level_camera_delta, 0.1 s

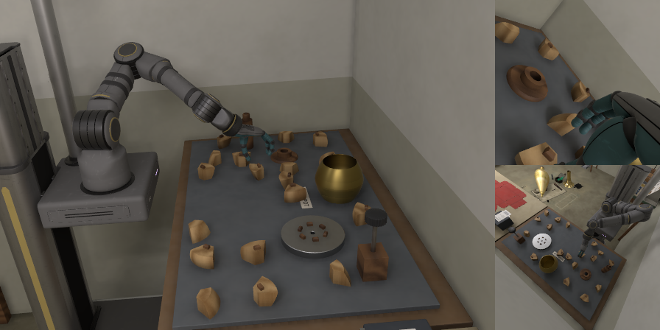R -3 606 1234, 17 98 4, 95 -17 25, 48, tips 13 10 105, 18 70 106, 3 71 105. Base. Camera 694, -2 46 89, 100 5 0

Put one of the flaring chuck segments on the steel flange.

R496518502501498499503t500497500i500501500m500500500 B500500500
